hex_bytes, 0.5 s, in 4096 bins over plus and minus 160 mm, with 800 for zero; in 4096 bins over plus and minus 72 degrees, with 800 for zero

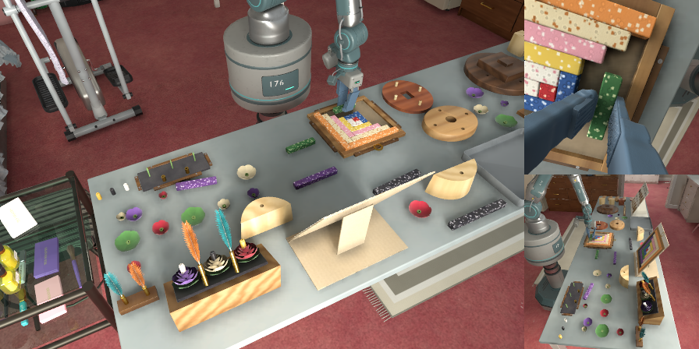R 238 830 1099, 0 100 -1, -42 1 91, 18. Base. Camera 860, -3 73 69, 100 5 0

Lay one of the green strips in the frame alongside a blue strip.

81A80185C7FE7FA800A11800800800
